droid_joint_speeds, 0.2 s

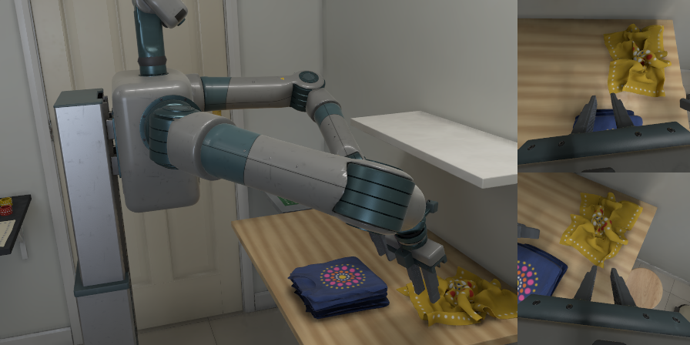R joints 83 58 -110 113 -120 50 49, 606 -298 100, 35 16 -92, 31 -95 -5, 33. L joints 90 3 -118 95 64 -62 -69, 614 -83 101, 35 -6 -93, 11 -99 10, 33. Torso joints 780. Base. Camera -22 -1296 764, 23 93 -30, 97 -25 -5

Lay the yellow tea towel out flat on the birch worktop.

[-0.06, -0.11, 0.03, -0.26, 0.38, -0.06, -0.04, 0.74, -0.08, -0.13, 0.00, -0.38, 0.31, 0.03, -0.47, 0.76, 0.000, 0.000, 0.000, 0.00]
